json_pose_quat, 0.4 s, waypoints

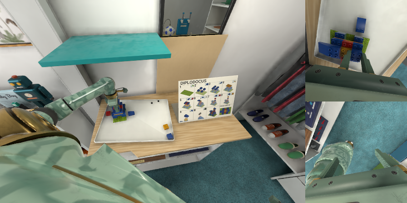R 246 -329 -5, 0 0 -100, 0 -100 0, 110. L 367 479 98, 2 0 -100, -72 -69 -1, 30. Base. Head 31 47. Camera 111 40 646, 58 35 -73, 51 -86 0
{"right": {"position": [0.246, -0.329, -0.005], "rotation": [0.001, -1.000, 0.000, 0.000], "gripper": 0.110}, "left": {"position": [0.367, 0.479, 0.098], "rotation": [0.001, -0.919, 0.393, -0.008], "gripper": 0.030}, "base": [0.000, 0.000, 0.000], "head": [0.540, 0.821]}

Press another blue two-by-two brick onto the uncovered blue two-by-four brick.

{"right": {"position": [0.246, -0.329, -0.004]}, "left": {"position": [0.367, 0.479, 0.099], "rotation": [-0.002, -0.919, 0.393, -0.005], "gripper": 0.040}, "head": [0.538, 0.821]}
